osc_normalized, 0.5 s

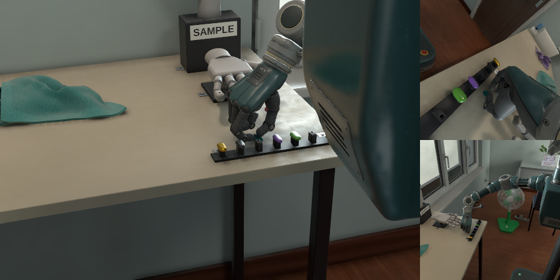R 558 52 2, 9 2 -100, -41 91 -2, 2, tips 17 35 106, 18 59 108, 6 43 74, -10 40 66, -21 39 60. Base. Camera -444 301 534, 88 -15 -46, -17 -98 -2

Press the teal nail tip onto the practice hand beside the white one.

[0.003, -0.018, -0.022, -0.015, -0.008, 0.000, 0.98, 0.000, 0.000, 0.000, 0.000, 0.000, 0.000, 0.000, 0.000, 0.000, 0.000, 0.000, 0.000, 0.000, 0.000, 0.000, 0.000, 0.000, 0.000]
